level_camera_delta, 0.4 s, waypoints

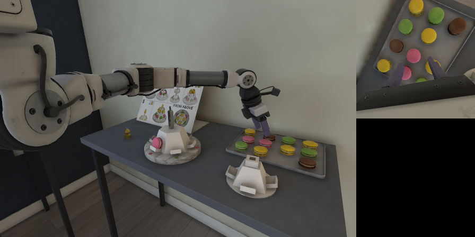R 321 287 661, 41 91 6, 7 4 -100, 62. Base. Camera 1225, -2 32 95, 100 5 0

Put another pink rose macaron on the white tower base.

R522527512498495499500 B500500500
